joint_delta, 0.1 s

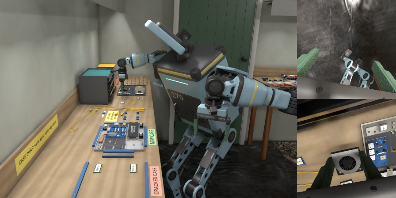R joints 110 134 -92 93 96 -80 -5, 72 -737 75, 0 -1 -100, -59 -81 1, 51. L joints 137 90 -92 135 -80 100 -106, 334 389 153, 0 0 -100, 47 -88 0, 110. Torso joints 364. Base. Camera 1128 1029 591, -57 -77 -28, -80 59 1

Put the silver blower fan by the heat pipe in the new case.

R498507515605490496600496 L499500499500499499499500
